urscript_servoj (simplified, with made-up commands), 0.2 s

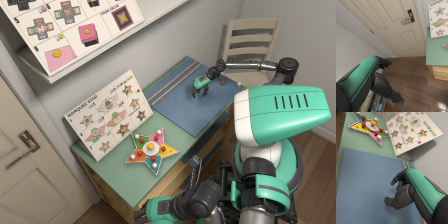R joints 94 126 -87 130 107 -50 -26, 339 -423 87, 0 0 -100, 91 41 0, 24, tips 15 20 124, 15 74 126, 6 44 74, -10 41 66, -21 39 59. L joints 138 77 -66 107 92 -115 37, 381 371 427, 0 0 -100, -99 -16 0, 96, tips 15 12 123, 21 -106 124, 4 -106 125, -13 -107 122, -28 -104 102. Torso joints 181. Base. Camera 317 569 1158, 13 -61 -78, -98 -20 0
right: servoj([1.6358, 2.1980, -1.5181, 2.2733, 1.8608, -0.8761, -0.4561])
right: rq_move(191)
right: set_thumb([0.015, 0.020, 0.124])
right: set_index([0.015, 0.074, 0.126])
right: set_middle([0.006, 0.044, 0.074])
right: set_ring([-0.010, 0.041, 0.066])
right: set_little([-0.021, 0.039, 0.059])
left: servoj([2.4159, 1.3518, -1.1586, 1.8702, 1.6085, -2.0121, 0.6414])
left: rq_move(0)
left: set_thumb([0.015, 0.012, 0.123])
left: set_index([0.021, -0.106, 0.124])
left: set_middle([0.004, -0.106, 0.125])
left: set_ring([-0.013, -0.107, 0.122])
left: set_little([-0.028, -0.104, 0.102])
set_torso([0.181])
set_base([0.000, 0.000, 0.0000])

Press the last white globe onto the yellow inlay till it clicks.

right: servoj([1.6914, 2.3103, -1.5624, 2.1980, 1.9892, -0.9806, -0.7211])
right: set_thumb([0.015, 0.019, 0.124])
right: set_index([0.015, 0.075, 0.125])
right: set_little([-0.021, 0.040, 0.059])
left: servoj([2.4150, 1.3527, -1.1591, 1.8716, 1.6082, -2.0111, 0.6414])
